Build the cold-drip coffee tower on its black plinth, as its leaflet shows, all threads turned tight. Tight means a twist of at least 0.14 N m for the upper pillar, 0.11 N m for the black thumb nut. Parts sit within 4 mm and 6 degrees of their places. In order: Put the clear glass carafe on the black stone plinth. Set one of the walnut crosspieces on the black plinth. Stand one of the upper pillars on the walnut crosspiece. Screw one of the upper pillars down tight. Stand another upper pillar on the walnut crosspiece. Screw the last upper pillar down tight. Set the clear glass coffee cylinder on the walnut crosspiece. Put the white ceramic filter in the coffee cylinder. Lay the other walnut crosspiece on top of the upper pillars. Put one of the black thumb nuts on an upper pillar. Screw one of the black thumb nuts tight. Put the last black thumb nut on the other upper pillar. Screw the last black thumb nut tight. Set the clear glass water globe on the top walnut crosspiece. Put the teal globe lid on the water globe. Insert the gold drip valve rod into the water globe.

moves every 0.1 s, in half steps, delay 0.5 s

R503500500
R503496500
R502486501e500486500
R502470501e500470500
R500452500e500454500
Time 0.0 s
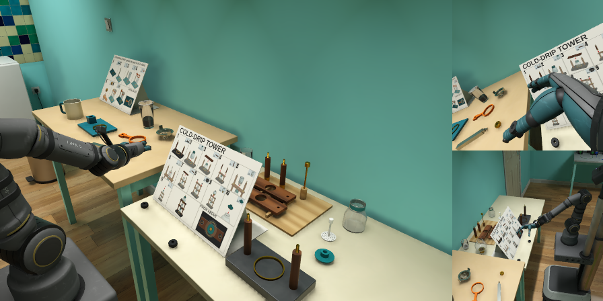C525 R426606485454529584589513545080t513490603i518589604m503590605e394551373

R501438498e499446494
R501432498e498444493
R503434500e499444494
R503440500e500444497
R503444500e500444500
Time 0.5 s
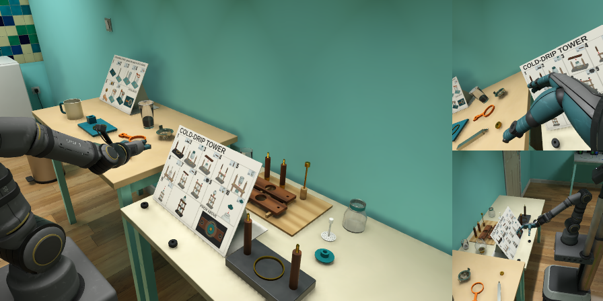C525 R426604485454529584589513545080t513490603i518589604m503590605e394550373

R502446501e500444503
R502444501e500444500
R502444501e500444500
R503444500e500444500
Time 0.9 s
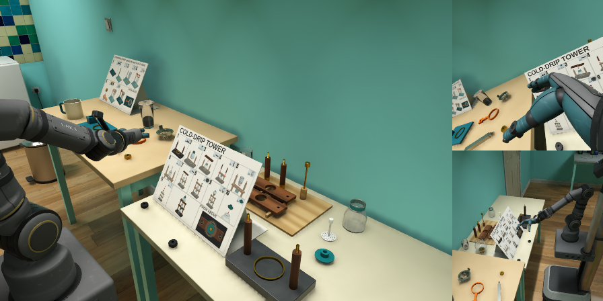C525 R426595485453528584588513545080t513490603i518589604m503590605e394541372

R503446500e502444501
R503448500e500444503
R503456500e501444508
R503470500e501456508
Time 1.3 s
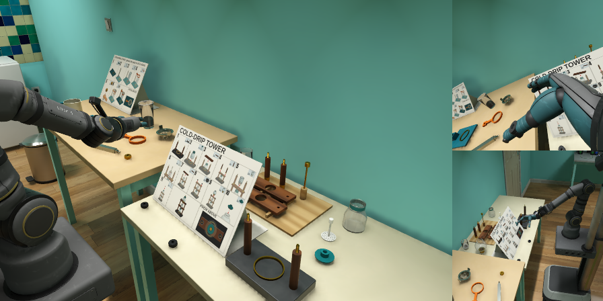C525 R426586485454529584589513545080t513490603i518589604m503590605e394532372

hold
R502496501
hold
hold
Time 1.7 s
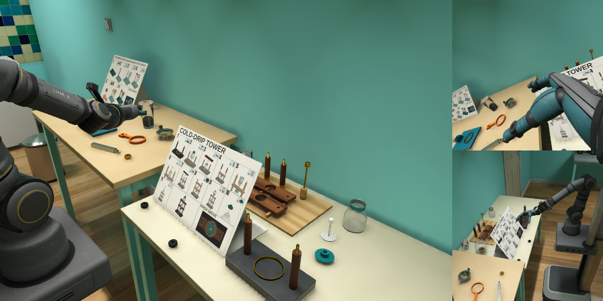C525 R426576485454529584589513545080t513490603i518589604m503590605e394523372

hold
hold
B502496500
B507488499
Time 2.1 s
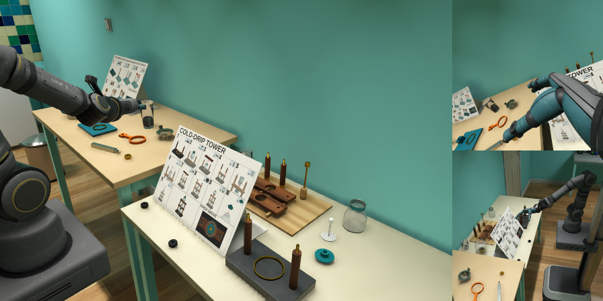C525 R426572485454529584589513545080t513490603i518589604m503590605e394517374

B512479498
B517470497
B522462496
B526455496
B529450495
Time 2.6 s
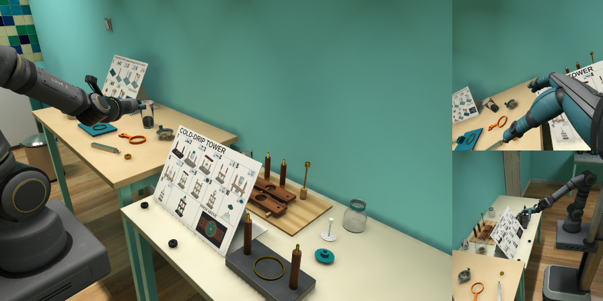C525 R426572485454529584589512545080t513490603i518589604m503590605e395517374

B531445495
B533441495
B535438495
B536437494
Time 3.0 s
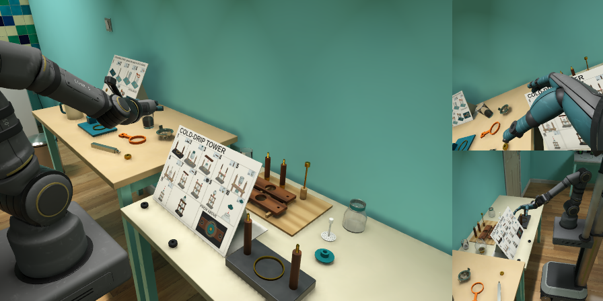C525 R443572480454529584589513544080t513490603i518589604m503590605e408517370

B535438494
B534439494
B533442494
B531446495
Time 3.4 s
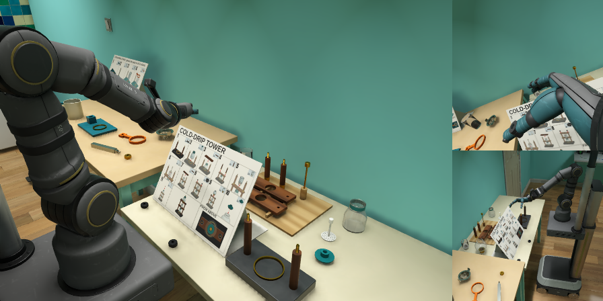C525 R470572473456529585590513543080t513490603i518589604m503590605e432517363

B527452496
B523459496
B519466497
B515474498
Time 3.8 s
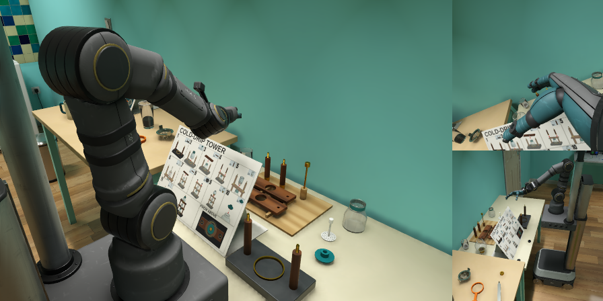C525 R500572463457529586590513541080t513490603i518589604m503590605e461517354

B511482498
B506491499
hold
hold
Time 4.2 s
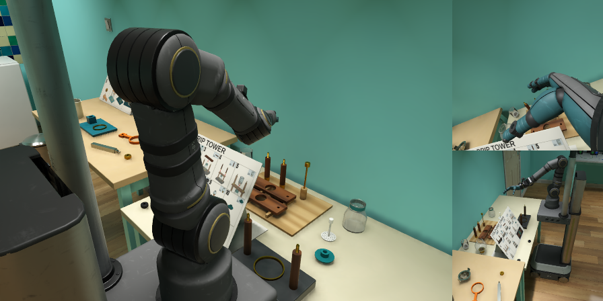C525 R523572456458528586591513540080t513490603i518589604m503590605e483517347

hold
hold
R523518501496504499500t500501500i500499500m500499500
R547536502491506496500t500505501i500495501m500495500
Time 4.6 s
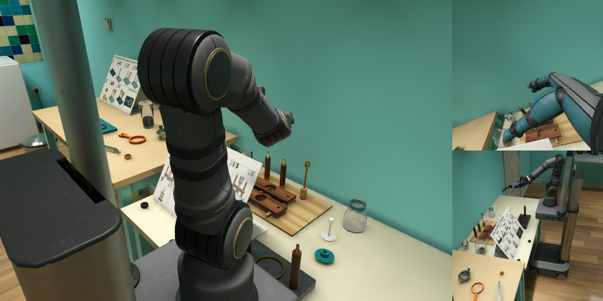C525 R531572454458528586591513540080t513490603i518589604m503590605e492517344

R574560504484512495500t500504501i500494501
R592574503481514492500t500508501i500493501m500495500
R602584502479516491500i500495500m500495500
R606586503478516490500m500495500
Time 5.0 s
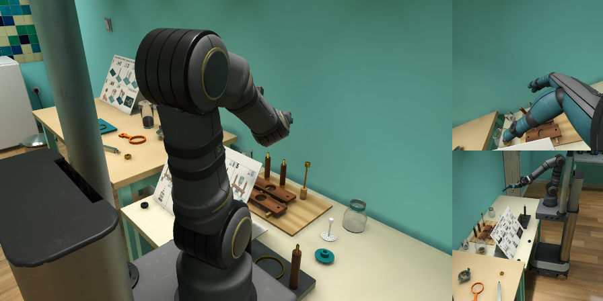C525 R530572454458529586591513540080t513490603i518589604m503590605e492517344

R606586503478516490500t500509501i500495501
R606588503478518490500t500500499i500501500
R606588503478518490500t500499500i500501500
R606588503478518490500
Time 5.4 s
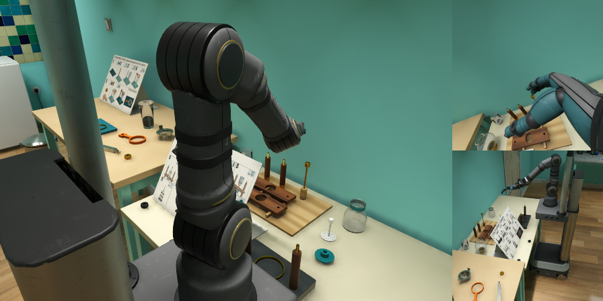C525 R539580454464536586593513534076t513495604i518582605m503585605e497516352

R606586503477518492500t500498500
R605586505477518492500
R605586505478518490500
R605588505478516490500
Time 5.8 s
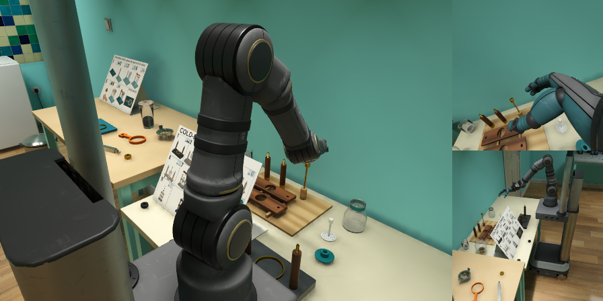C525 R559596455475549583597511523064t513502605i518578606m503580605e507518365

R605588505478516490500
R605588505478516490500
R593588508479516491500
R579588511481516492500
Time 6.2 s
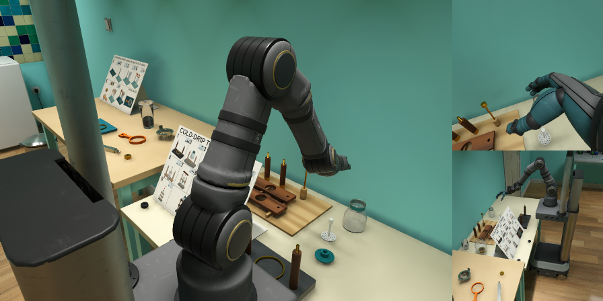C525 R576611456485561578599509512068t513499605i518580606m503580605e518523378

R554578516486512493500
R531566518490508493500
R514542514
hold
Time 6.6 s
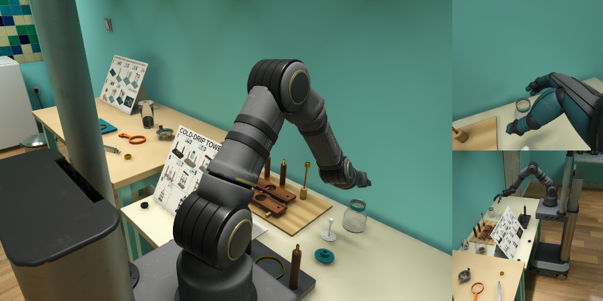C525 R594626456495570571600504503068t513499605i518580606m503580605e527534389

hold
hold
hold
R511486491500502500500
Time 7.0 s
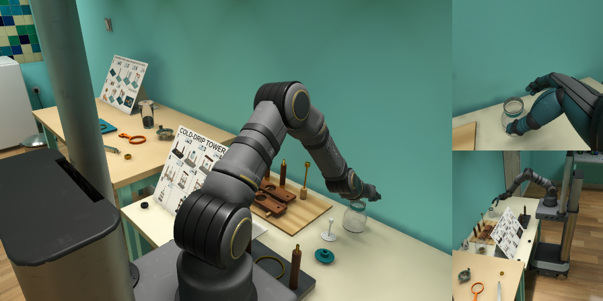C525 R603639458502576565600501496068t513499605i518580606m503580605e530546399

R521474483
R529478481
R528494487
R520514499499500502500e512518503
R512526508
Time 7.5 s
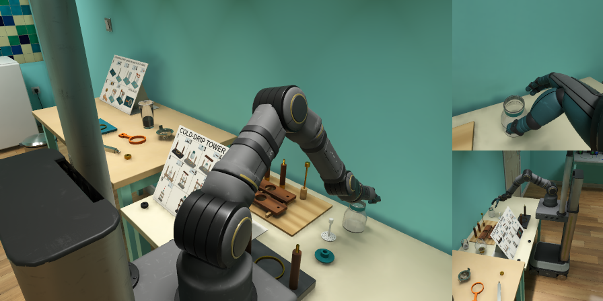C525 R603641459503576565600500496068t513499605i518580606m503580605e530549402

R504522508
R502514504
hold
hold
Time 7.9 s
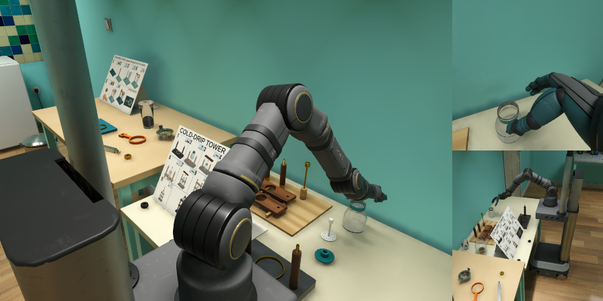C525 R606638457503576564600500495068t513499605i518580606m503580605e532547399

hold
R501514513
R501528524501500498500
R502538533
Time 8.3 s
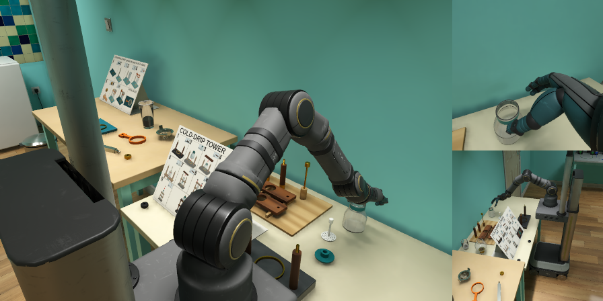C525 R608642458503577564600500495068t513499605i518580606m503580605e533551401

R502538533
R502534530
R501532527
hold
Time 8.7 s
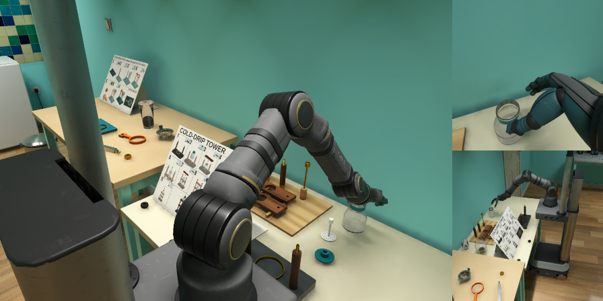C525 R608643459503577564600500495068t513499605i518580606m503580605e533551401

hold
R502502501
hold
hold
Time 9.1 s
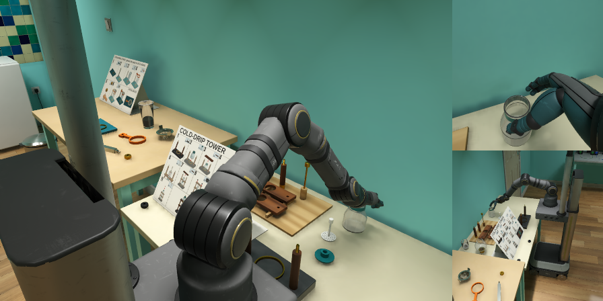C525 R609649464503577564600500495068t513499605i518580606m503580605e533558405

hold
hold
hold
R501498498
hold
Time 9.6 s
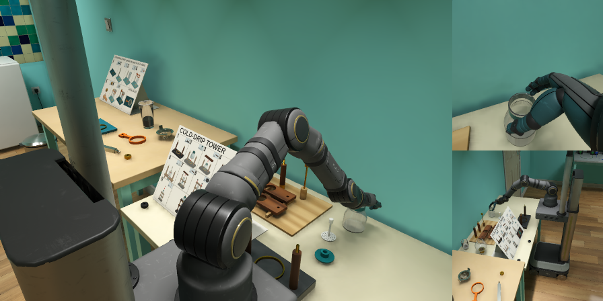C525 R609651466503576564600500495068t513499605i518580606m503580605e533562406

hold
Rt500504500i500496500m500495500
hold
Rt500504500i500496500m500495500
Rt500504500i500496500m500495500
Rt500504500i500496500m500495500
Rt500504500i500496500m500495500
Rt500504500i500496500m500495500
Rt500504500i500496500m500495500
Rt500504500i500496500m500495500
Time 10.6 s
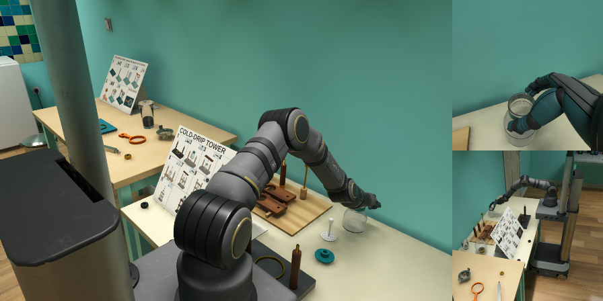C525 R609651466503576564600500495060t513503605i518576606m504575605e533562406

Rt500504500i500496500m500495500
Rt500499500i500495500m500499500
Ri500495500
Rt500501500i500499500m500499500
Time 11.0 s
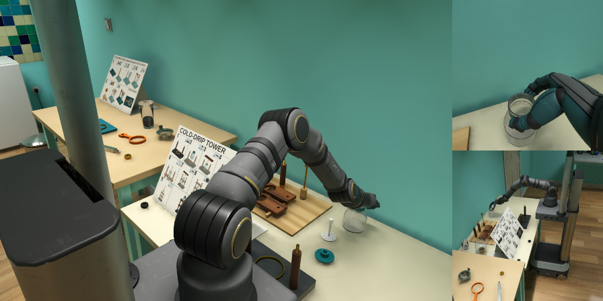C525 R609651466503576564600500495050t513507605i518571606m504569605e533562406

Rt500510499i500496499m500496499
Rt501518498i500492499m500494499
Rt501521497i500489498m500493498
R501490498
R501474498t501520496i499486497m500491498
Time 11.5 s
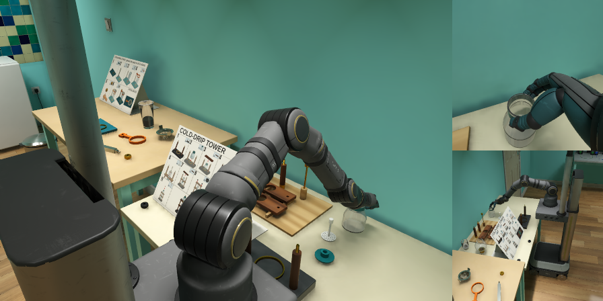C525 R609651466503576564600500495045t513507605i518565606m504566605e533562406

R501460498
R501456498
R500462500
hold
hold
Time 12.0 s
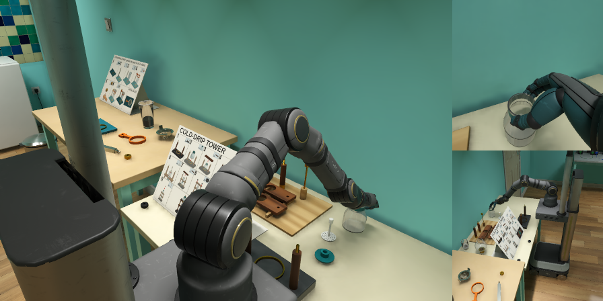C525 R609651466503577564600500495041t513511605i518565605m503565605e533562406

hold
hold
hold
Re510496492
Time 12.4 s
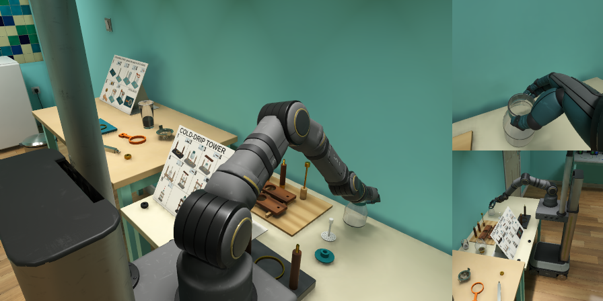C525 R609645466503576564600500495041t512510604i517564605m503564605e533557404

Re521494483
Re530490472
Re536492467
Re535492465
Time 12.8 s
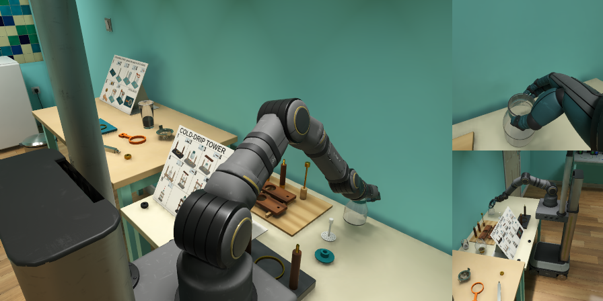C525 R609644466503577564600500495041t512510604i517564605m503564605e533556404

Re536496464
Re537498462
R499488497500502500500e526492467
R494464494500508500500e494472487
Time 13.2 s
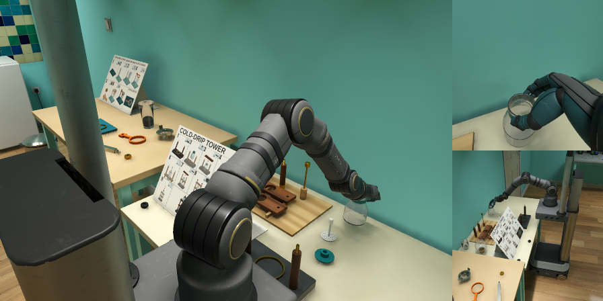C525 R609644466503576564600500495041t512510604i517564605m503564605e535555402

R482438488500518500500e451448509
R462416477499528502500e407426525
R444408465499538502500e379418528
R423418449500542500500e372420516
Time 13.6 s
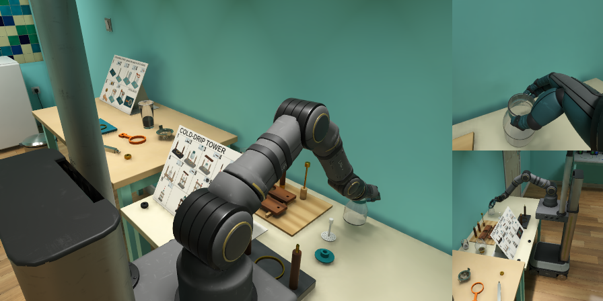C525 R609644466504576564600500495041t512510604i517564605m503564605e541554396

R408440437500544500500e384428498
R395466426500542500500
R389486422497540501500
R387496421497538501500
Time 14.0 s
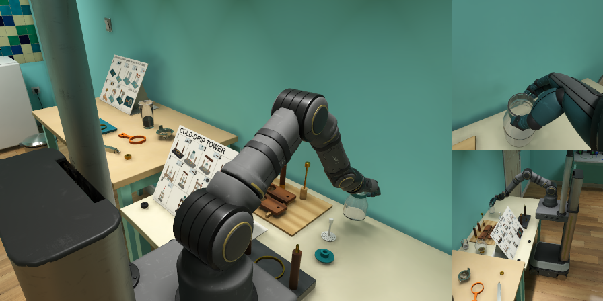C525 R607638465507576564599500489041t512510604i517564605m503564605e536548396

R387500421497536501500
R388500423497536501500
R388502423497536501500t502521497i500488498
R388504423499536502500
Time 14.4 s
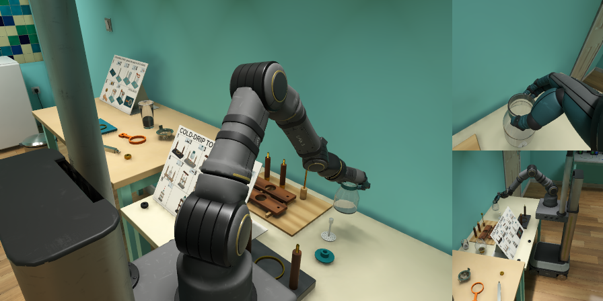C525 R593625456523576561593500465041t512510604i517564605m503564605e517535397

R388508423499536502500
R389512425499536502500
R390518427497536501500
R392526428497536501500
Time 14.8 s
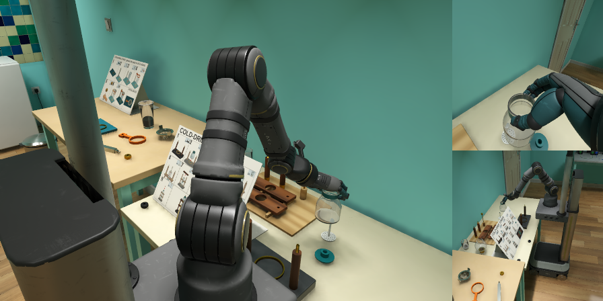C525 R575625443535577554584500446041t512510604i517564605m503564605e508528391

R395534431498536499500
R401542432498534499500
R414546441500532500500
R441550459500524500500e473530544
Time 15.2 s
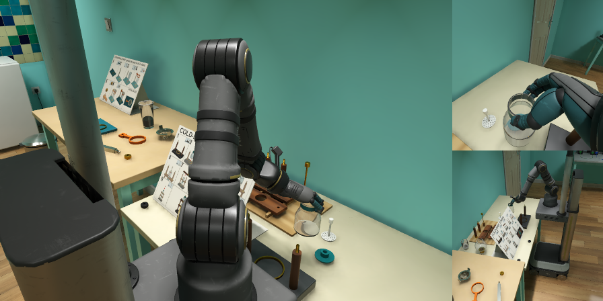C525 R557626430544577546572501430041t513510604i518564605m503564605e502525387

R466546475500518500500e479532543
R485532490
R495516497
hold
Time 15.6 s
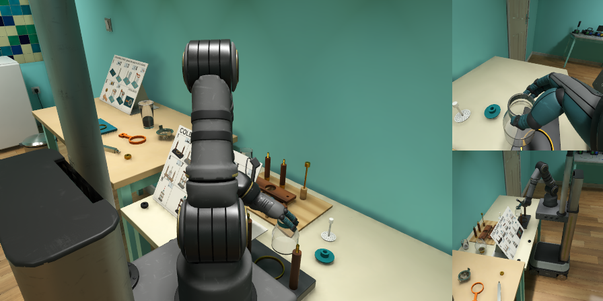C525 R540631419552578535557500418041t513510604i518565605m503564605e497526389

hold
hold
hold
hold
